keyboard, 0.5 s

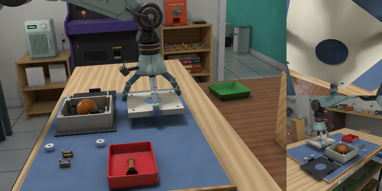R 10 337 842, 1 100 -4, -7 4 100, 142, tips 0 -89 142, 84 48 137, -86 49 136. Base. Camera 388, -2 35 94, 100 6 0

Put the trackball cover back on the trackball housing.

> a68 r44 s6
